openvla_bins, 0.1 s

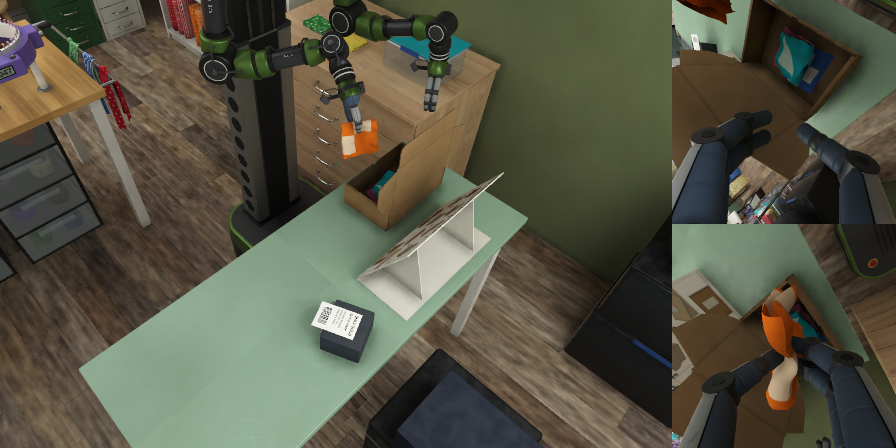R 64 -287 1449, 24 76 60, -21 -56 80, 0, tips 0 -8 143, 12 9 145, -12 7 145. L 302 -376 1548, -13 97 21, 27 -17 95, 25, tips 0 22 145, 12 -21 147, -12 -21 147. Base. Camera 1204, 2 -64 -77

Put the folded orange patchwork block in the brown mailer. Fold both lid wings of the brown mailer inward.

135 128 131 133 132 133 0 128 128 128 128 128 128 128 128 128 132 126 130 126 118 126 56 128 129 128 128 128 128 128 127 128 128 128 128
